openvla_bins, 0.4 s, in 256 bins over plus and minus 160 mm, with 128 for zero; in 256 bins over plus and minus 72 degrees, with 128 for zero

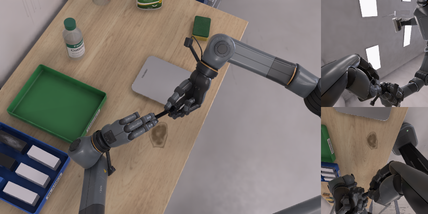R 25 3 1084, -76 59 -29, 16 60 79, 7, tips 17 37 123, 25 61 124, 6 60 124, -14 43 57. L -28 39 1064, 84 -46 29, -25 16 96, 13, tips 16 -32 123, 25 -60 124, 6 -61 125, -14 -43 56. Camera 1223, 8 -44 -89

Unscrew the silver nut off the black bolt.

128 128 125 202 87 155 1 128 128 128 128 128 128 128 128 128 128 128 128 128 128 128 55 169 102 0 128 130 129 129 128 128 128 127 128 128 128 128
